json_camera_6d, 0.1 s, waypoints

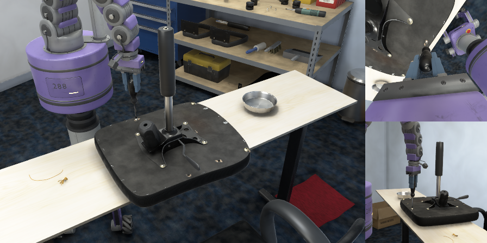R -184 -127 1278, 3 81 59, -95 -15 26, 29. Base. Camera 826, -1 -82 -57
{"arm": {"position": [-0.184, -0.127, 1.278], "rotation": [-0.297, 0.565, -0.770, -0.955, -0.154, 0.255], "gripper": 0.029}, "base": [0.000, 0.000, 0.000]}

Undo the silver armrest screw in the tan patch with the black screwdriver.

{"arm": {"position": [-0.182, -0.125, 1.280], "rotation": [0.432, 0.526, -0.733, -0.902, 0.250, -0.353], "gripper": 0.000}, "base": [0.000, 0.001, 0.000]}
